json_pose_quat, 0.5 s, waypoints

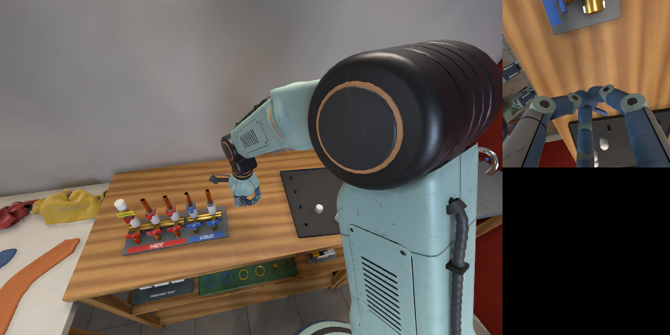R 433 144 1009, 3 -3 -100, 73 -68 4, 4, tips 0 -5 145, 11 4 146, -12 5 146. Base. Head -11 45. Camera 50 195 1561, 69 -13 -71, -18 -98 0
{"arm": {"position": [0.433, 0.144, 1.009], "rotation": [0.021, 0.917, 0.398, 0.007], "gripper": 0.004, "thumb": [0.000, -0.005, 0.145], "index": [0.011, 0.004, 0.146], "middle": [-0.012, 0.005, 0.146]}, "base": [0.000, 0.000, 0.000], "head": [-0.184, 0.787]}

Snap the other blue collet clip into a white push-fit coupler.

{"arm": {"position": [0.405, 0.241, 1.009], "rotation": [0.021, 0.775, 0.632, 0.014], "gripper": 0.000, "thumb": [0.000, 0.001, 0.142], "index": [-0.004, -0.002, 0.137], "middle": [0.003, -0.001, 0.138]}}
